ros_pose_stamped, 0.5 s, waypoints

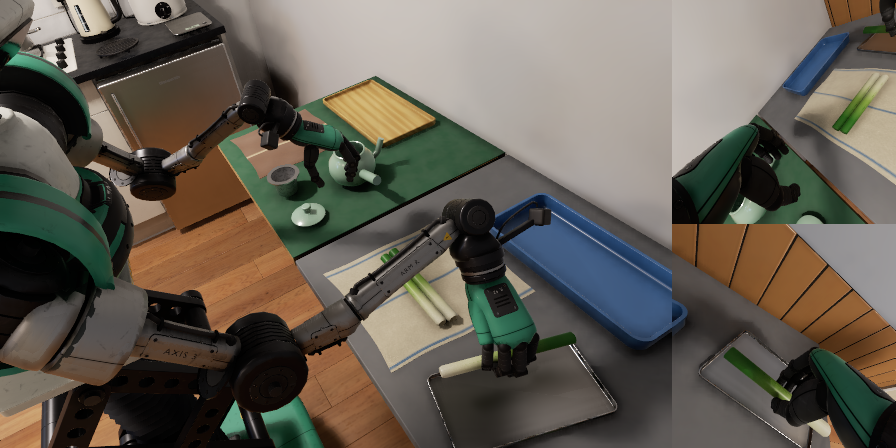R 530 -354 64, 0 0 -100, -18 -98 0, 15, tips 16 31 125, 21 61 126, 4 60 125, -12 59 122, -28 56 109. L 480 98 144, 3 -1 -100, -94 33 -3, 45, tips 15 -17 125, 21 -77 125, 4 -77 125, -12 -77 122, -28 -79 109. Base. Camera 234 -616 692, 23 71 -66, 88 -44 -17
right_pose: {position: {x: 0.5301, y: -0.3544, z: 0.0641}, orientation: {x: -0.996, y: 0.091, z: 0.001, w: 0.001}}
right_gripper: {position: 0.0145}
right_thumb: {thumb_x: 0.0159, thumb_y: 0.0310, thumb_z: 0.1247}
right_index: {index_x: 0.0209, index_y: 0.0607, index_z: 0.1258}
right_middle: {middle_x: 0.0038, middle_y: 0.0603, middle_z: 0.1250}
right_ring: {ring_x: -0.0122, ring_y: 0.0590, ring_z: 0.1220}
right_little: {little_x: -0.0278, little_y: 0.0564, little_z: 0.1091}
left_pose: {position: {x: 0.4799, y: 0.0981, z: 0.1443}, orientation: {x: -0.577, y: 0.817, z: -0.013, w: 0.011}}
left_gripper: {position: 0.0445}
left_thumb: {thumb_x: 0.0149, thumb_y: -0.0173, thumb_z: 0.1247}
left_index: {index_x: 0.0208, index_y: -0.0770, index_z: 0.1252}
left_middle: {middle_x: 0.0039, middle_y: -0.0767, middle_z: 0.1250}
left_ring: {ring_x: -0.0122, ring_y: -0.0773, ring_z: 0.1215}
left_little: {little_x: -0.0278, little_y: -0.0791, little_z: 0.1089}
base: {forward: 0.0000, left: 0.0000, turn_left: 0.000}

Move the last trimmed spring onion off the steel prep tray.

right_pose: {position: {x: 0.5411, y: -0.2825, z: 0.0672}, orientation: {x: -0.981, y: -0.193, z: 0.002, w: -0.001}}
right_gripper: {position: 0.0001}
right_thumb: {thumb_x: 0.0165, thumb_y: 0.0477, thumb_z: 0.1198}
right_index: {index_x: 0.0204, index_y: 0.0516, index_z: 0.1229}
right_middle: {middle_x: 0.0040, middle_y: 0.0579, middle_z: 0.1240}
right_ring: {ring_x: -0.0128, ring_y: 0.0568, ring_z: 0.1212}
right_little: {little_x: -0.0277, little_y: 0.0564, little_z: 0.1091}
left_pose: {position: {x: 0.4801, y: 0.0981, z: 0.1440}, orientation: {x: -0.577, y: 0.817, z: -0.013, w: 0.011}}
left_gripper: {position: 0.0449}
left_thumb: {thumb_x: 0.0150, thumb_y: -0.0170, thumb_z: 0.1247}
left_index: {index_x: 0.0207, index_y: -0.0763, index_z: 0.1257}
left_middle: {middle_x: 0.0044, middle_y: -0.0770, middle_z: 0.1248}
left_ring: {ring_x: -0.0122, ring_y: -0.0778, ring_z: 0.1215}
base: {forward: 0.0002, left: 0.0002, turn_left: 0.000}
